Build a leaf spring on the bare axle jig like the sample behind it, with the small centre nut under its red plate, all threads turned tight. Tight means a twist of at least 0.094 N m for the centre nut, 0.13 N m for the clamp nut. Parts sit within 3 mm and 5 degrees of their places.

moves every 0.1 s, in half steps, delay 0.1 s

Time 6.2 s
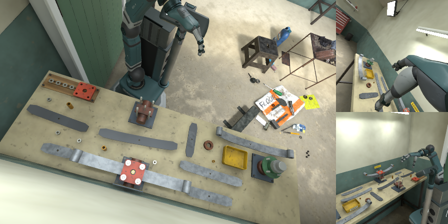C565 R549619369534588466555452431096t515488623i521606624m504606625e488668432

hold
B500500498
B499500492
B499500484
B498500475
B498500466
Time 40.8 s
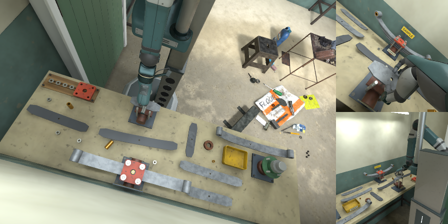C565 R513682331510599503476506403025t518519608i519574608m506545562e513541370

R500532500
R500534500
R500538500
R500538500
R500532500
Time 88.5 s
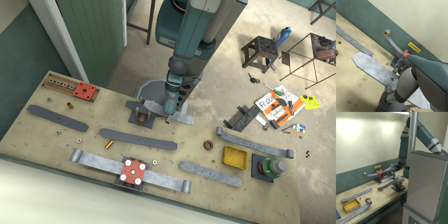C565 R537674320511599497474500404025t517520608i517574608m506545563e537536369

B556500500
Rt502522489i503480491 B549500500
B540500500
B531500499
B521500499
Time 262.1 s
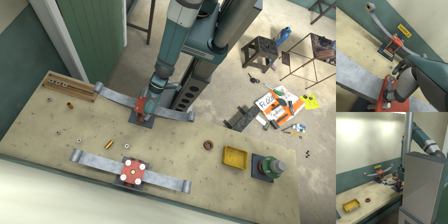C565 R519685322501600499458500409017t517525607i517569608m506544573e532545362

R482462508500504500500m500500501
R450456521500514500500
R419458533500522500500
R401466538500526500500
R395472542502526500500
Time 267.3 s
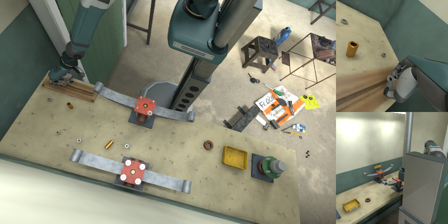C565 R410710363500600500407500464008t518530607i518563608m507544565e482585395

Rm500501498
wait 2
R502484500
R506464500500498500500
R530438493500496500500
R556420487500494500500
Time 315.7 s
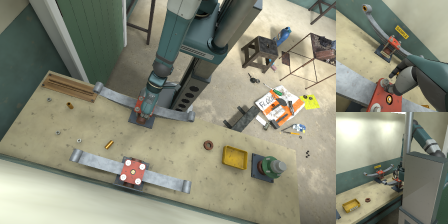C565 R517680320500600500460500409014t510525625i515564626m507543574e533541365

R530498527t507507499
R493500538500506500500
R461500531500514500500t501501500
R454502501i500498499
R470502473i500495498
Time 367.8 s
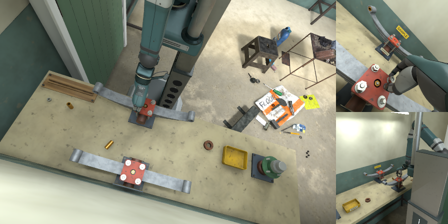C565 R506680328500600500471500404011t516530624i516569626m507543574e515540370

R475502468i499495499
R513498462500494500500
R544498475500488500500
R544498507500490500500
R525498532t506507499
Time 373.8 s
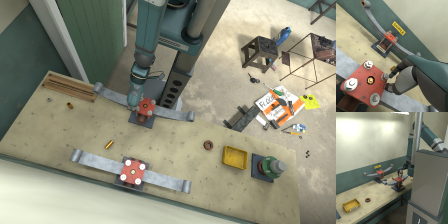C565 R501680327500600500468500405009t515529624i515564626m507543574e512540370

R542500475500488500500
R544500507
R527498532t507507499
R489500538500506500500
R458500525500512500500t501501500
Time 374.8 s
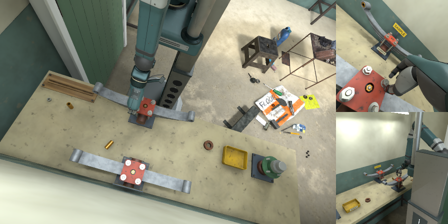C565 R504680323500600500471501404015t510524625i515564626m507543574e513541370

R525498532t506507499
R487500538500506500500t502504499
R456500525500512500500t500501500
R454502489500510500500
R471502459
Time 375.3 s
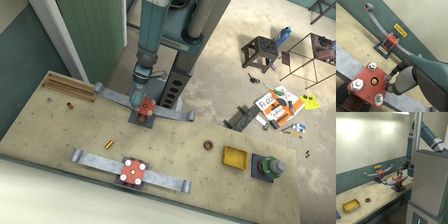C565 R503680328500600500469500405011t516529624i515568626m507543574e514540370

R511500454500494500500
R542498475500488500500
R548498517500490500500
R533498549t513510500
R493500552498506500500t507508499
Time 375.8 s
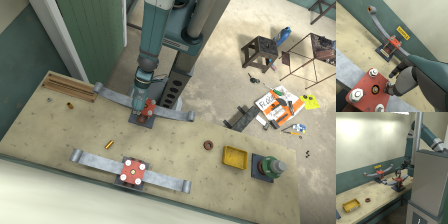C565 R508680325500600501474501404013t513526625i515564626m507543574e516541369

R457500529498512500500t501502500
R448502483502510500500
R463502447t498499500i499491498
R505500442500496500500
R541498467500488500500i500499500
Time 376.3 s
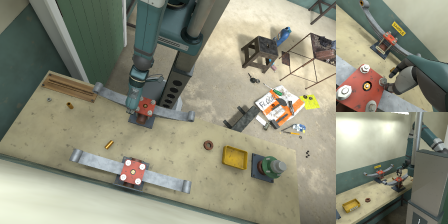C565 R501680323500600500469501405012t513527625i515564625m507543574e512541370

R550498523t507505499i500501500
R539498567t516508500
R501498566498506500500t518510500
R461500537500512500500t504502500
R450502501502512500500t499500500i499494499
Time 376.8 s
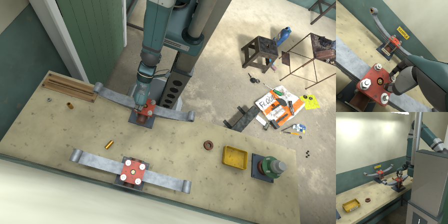C565 R508679330499600499472499404013t518530624i517573627m507543574e516540370

R464502479t497498500i499487498
R494500476500500500500i500489498
R518500482500494500500i500497500
R518500492i500501500
hold
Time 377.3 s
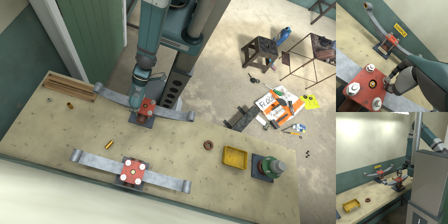C565 R504680326500600500470500404009t515529624i515563625m507543574e513541370

hold
hold
hold
hold
R488500504500504500500
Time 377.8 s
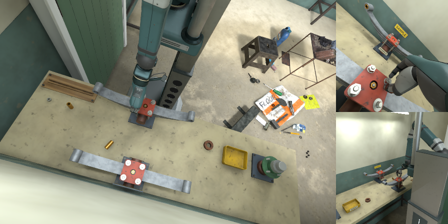C565 R504680326500600500470500404010t515529624i516564625m507543574e514540370

R476500504500506500500
R470500489500506500500
R477500470
R507500464500496500500
R540500473500488500500
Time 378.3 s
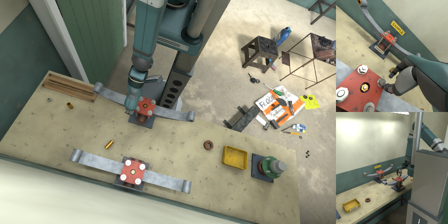C565 R500680322500600500467500405010t514528624i516564625m507543574e512541370

R556500519500488500500t504501501
R555500563498492500500t512501502
R519502574500502500500t519498503
R477510544500512498500t515495502
R450506479t502498500i499500500
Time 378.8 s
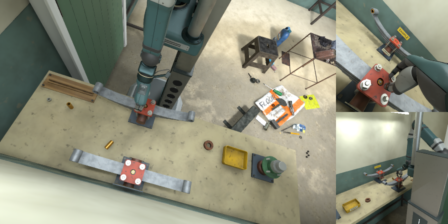C565 R509679330499600500473499404009t516530624i518565625m507543574e516540370

R449504433t498499500
R477502438500498500500t496500500
R508500474500492500500i495516505
R527500532t494510498i498504501
R519500572498500500500t496513498i499500500
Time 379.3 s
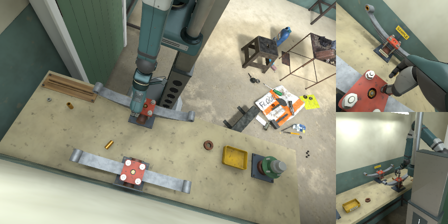C565 R506680322500600501473501404018t517522626i515565626m507543574e515541369

R485498564498510500500t498506499i500499500
R457500529500514500500t500501500
R458502497t501498500i501487498
R478500474502502500500i501486497
R505500472500496500500i501495499
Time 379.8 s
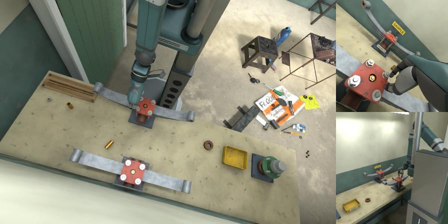C565 R502680329500600500467500405010t515530624i515565625m507543574e512540371

R522500482500494500500i500501500
R518500494500494500500
hold
hold
hold
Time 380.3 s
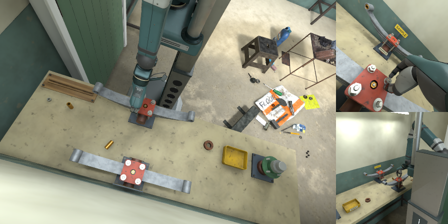C565 R505680326500600500471500404010t515529624i515564625m507543574e514541370

hold
hold
R488500504500504500500
R474500504500506500500
R470500489500506500500
R477500470
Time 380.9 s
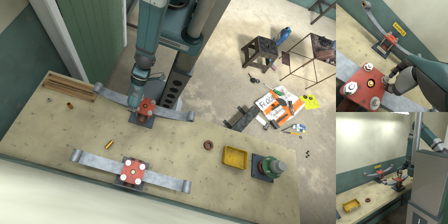C565 R501680326500600500468500405010t515529624i515564625m507543574e513541370

R509500464500496500500
R540498473500488500500
R556498519500488500500
R553500561t513503501
R519502570500504500500t517502503
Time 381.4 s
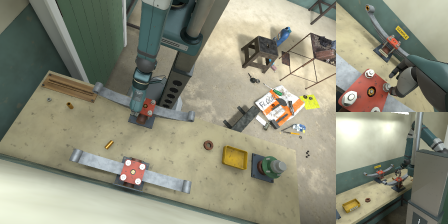C565 R506679324500600501474500404011t502528622i515564625m507543574e515541369

R475504540498512500500t509502501
R450502479t502500500
R451502433t500499500
R475500436500498500500i495506502
R507498472500492500500i495515505
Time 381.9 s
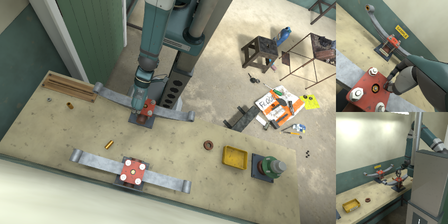C565 R505680322500600500470500404013t518523625i517558624m507543574e515541369

R529500529t495510499i499503501
R519500572500500502500t495513498
R483498566500510500500t498506499
R455500529500514500500t500501499i500498499
R460502497t501498500i500486498
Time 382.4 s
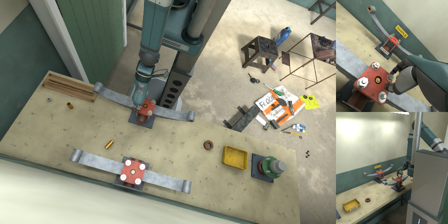C565 R505679330500600499470499405015t514531624i515578627m507543574e515540370

R480500474500502500500i501486497
R507500470500496500500i501495499
R520500480500494500500i500501500
R516500494500494500500
R508498500
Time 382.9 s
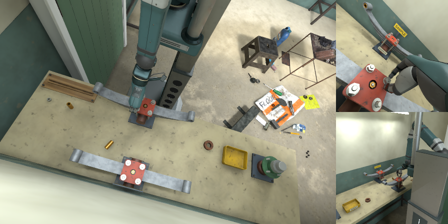C565 R504680326500600500470500405009t515529624i516563625m507543574e513541370

hold
hold
hold
hold
R498484500
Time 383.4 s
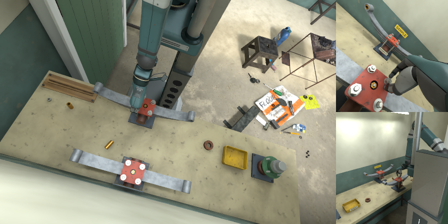C565 R505680326500600500471500404010t515529624i515564625m507543574e514541370

R492464502500502500500t500496500i499505500
R460448513500510500500
R422440523500520500500i500504500
R393440530500528500500
R379444534500532500500
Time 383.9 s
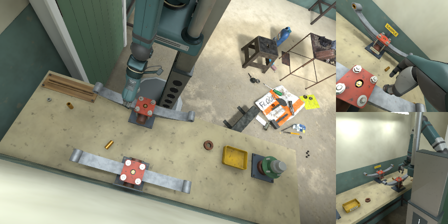C565 R494669328500600500462500408016t515525624i515569625m507543574e512533378

R373454536500532500500
R367466538500532500500
R361484540502532500500
R361504540502530500500
R367534540500528502500
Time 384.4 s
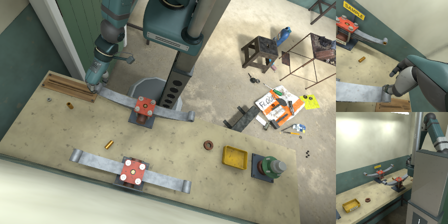C565 R462660337501600500437501422016t515525624i515569625m507543574e502527391

R375560538500526502500
R387584536500522502500
R395596532500520502500
R407598530500516502500
R414590528500514502500
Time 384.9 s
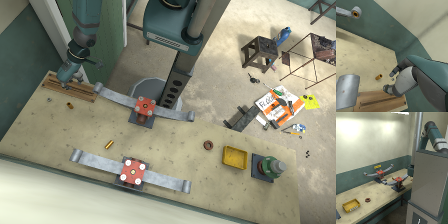C565 R433678345501600500422501437016t515525624i515569625m507543574e482542389

R436568523500510502500
R458544515500508502500
R480522508
hold
hold
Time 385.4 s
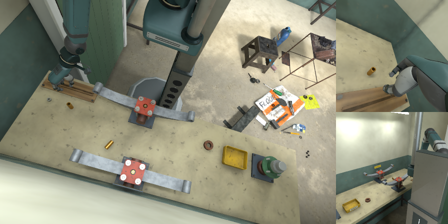C565 R421691349500600500418500442016t515525624i515569625m507543574e471557389

R500500502500500500500
B501500500
B510500500
B524500500
B536500500
B538500500
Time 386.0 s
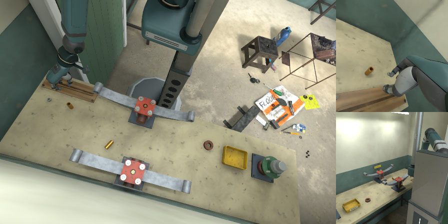C565 R418690350500600500418500442016t515525624i515569625m507543574e467557390

B528500500
hold
hold
hold
hold
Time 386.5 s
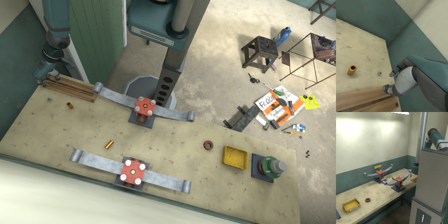C565 R406691353500600500418500442016t515525624i515569625m507543574e456557393

hold
hold
hold
R490510492
R478524484
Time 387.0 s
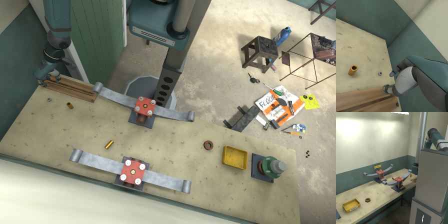C565 R407691353500600500418500442016t515525624i515569625m507543574e456557393

R461544471
R449554461
R455550467
R470534477
R484516488
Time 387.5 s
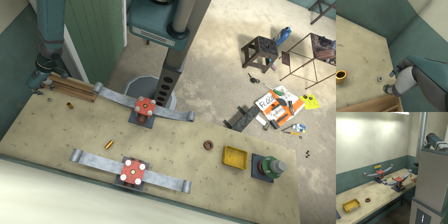C565 R397701346501600500418501442016t515525624i515569625m507543574e452570389

hold
hold
hold
hold
R502504498496506498500
R504512496492512496500
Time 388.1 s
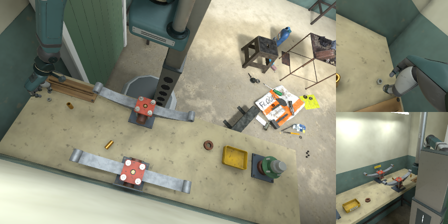C565 R395703344500600500418500442016t515525624i515569625m507543574e451574389

R504520494486520492500
R506524494484524490500
R506526494486522492500
R504524496488516494500t501505500i500496500
R502522498
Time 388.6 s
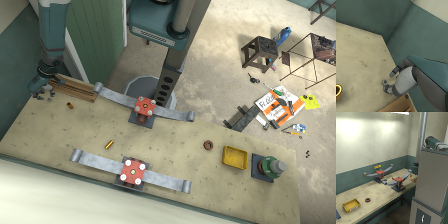C565 R396708342506599489410500456016t515525624i515569625m507543574e451578388

R502520500t500505500i500496500
R500514500t500504500i500496500
Rt500504500i500496500
Rt500504500i500496500
Rt500504500i500495500
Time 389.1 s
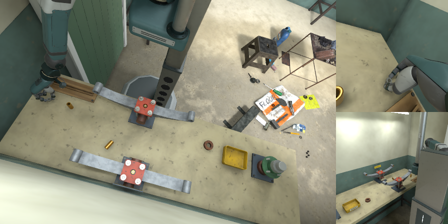C565 R397712342506599486409500459007t515531624i515563625m507543574e450582387

R500500500t500503499i500497499
Rt500506498i501494498m500500497
R500498500i501495498
R500492500t501508498i501493498m500500497
R502482500m500500497
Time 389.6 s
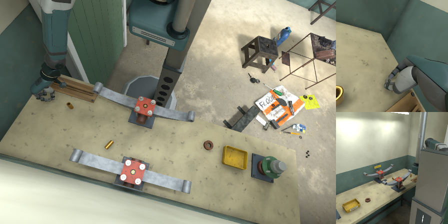C565 R397712342506599486409500459005t515533624i516561625m507543572e450582387

R508462500m500500497
R518440500500498500500m500500497
R540420499500496500500
R564410501500492500500t501507498m500500497
R578404501500490500500
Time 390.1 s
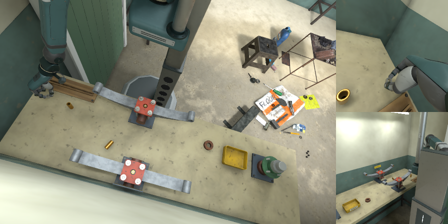C565 R401701342506599485409500458004t515533624i515561625m507544568e453570388

R580404499500490498500
R580404497502490498500m499501499
R580404497502488498500
R582404497500488498500
R584408496500488498500
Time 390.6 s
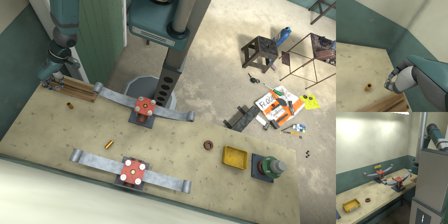C565 R420676342507599486413499450005t515533624i515561625m506544565e467544391

R592422496500486498500
R606442496500482498500
R618468496502480498500
R624490496502476500500
R626502494500474500500
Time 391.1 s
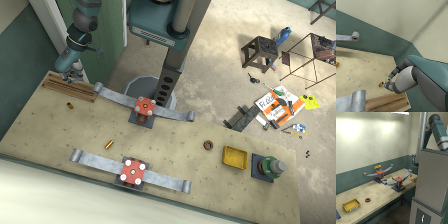C565 R445658342509599487421500439005t515533624i515561625m506545565e485527397

R628508494500474498500
R626518494500474498500
R626530496500472498500
R624538496500470498500
R622540494500470498500
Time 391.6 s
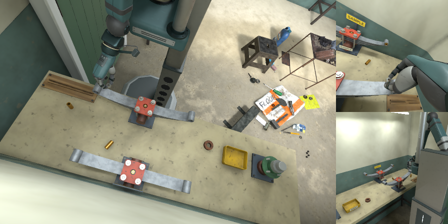C565 R476662341512599490437500422005t515533624i515561625m506545565e496525392

R618540494500468498500
R610538496500470500500
R586530496500478498500
R558520497500486498500
R530510497
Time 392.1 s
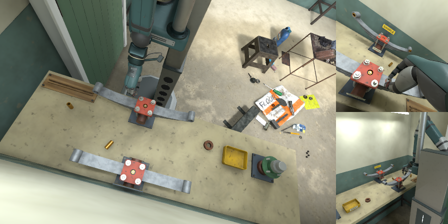C565 R502671341514599494459500409005t515533624i515561625m506545565e506532380

hold
R504500500
hold
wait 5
R502500500500498500500
hold
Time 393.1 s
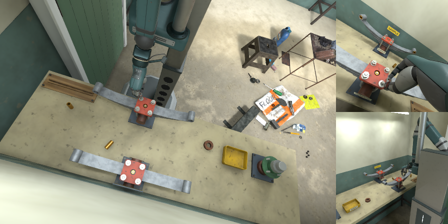C565 R506672341515599494461500408005t515533624i515561625m506545565e508533379

hold
hold
R506508500498498502500
R512514498494494502500
R512518498
R508518498498496502500
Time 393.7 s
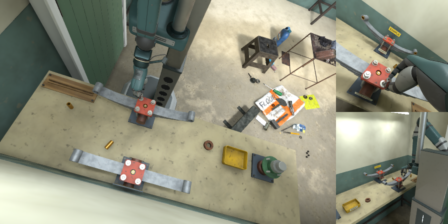C565 R508674340514599493464498407005t515533624i515561625m506545565e508535377

R504516500
R502514502
R502512500498500500500
R502512500
hold
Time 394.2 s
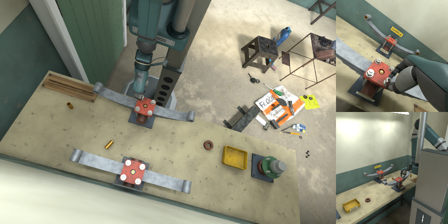C565 R509678340513599492465497406004t515534624i515561625m506545565e508539373

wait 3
Rt501503499i501497499
Rt500500501i500500501
Rt500498500i500502500
Rt500497500i500502500
Ri500501499
